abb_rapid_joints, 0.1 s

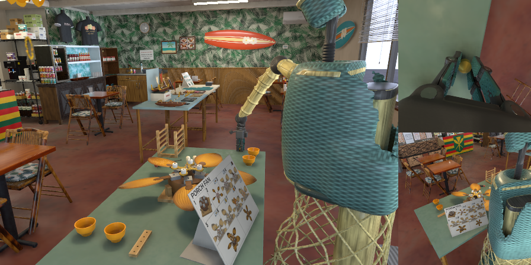R joints 112 36 5 79 -33 -34 -18, 769 -561 784, 0 0 -100, 26 -97 0, 23. Torso joints 725. Base. Camera -289 1186 1491, 62 -74 -27, -77 -64 -2
MoveAbsJ [112.0,35.7,5.3,79.3,-33.3,-33.7,-18.4], vmax, fine, tool0;
g_MoveTo 23.4;
Set_torso [724.8];
Set_base [0.0,0.0,0.0];

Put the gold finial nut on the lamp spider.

MoveAbsJ [112.5,35.6,5.1,79.7,-33.3,-33.8,-18.3], vmax, fine, tool0;
g_MoveTo 0.0;
